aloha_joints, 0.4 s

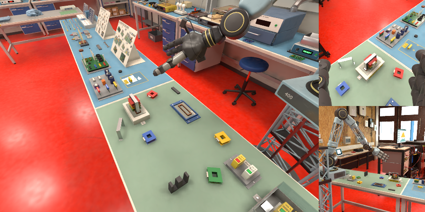R joints 46 11 28 134 33 -24 64, 673 -259 348, 73 -42 -54, -51 -86 -3, 152, tips 0 -92 176, 30 90 178, 0 90 178, -30 90 178. Torso joints 567. Base. Camera 826 325 653, -15 -72 -68, -97 23 -3
[0.795, 0.187, 0.495, 2.333, 0.580, -0.423, 1.110, 1.00, 0.000, -0.092, 0.176, 0.030, 0.090, 0.178, 0.000, 0.090, 0.178, -0.030, 0.090, 0.178, 0.567, 0.000, 0.000, 0.000]

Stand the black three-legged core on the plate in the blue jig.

[0.665, 0.189, 0.351, 2.276, 0.357, -0.160, 1.243, 1.00, 0.000, -0.092, 0.176, 0.030, 0.090, 0.178, 0.000, 0.090, 0.178, -0.030, 0.090, 0.178, 0.567, 0.000, 0.000, 0.000]
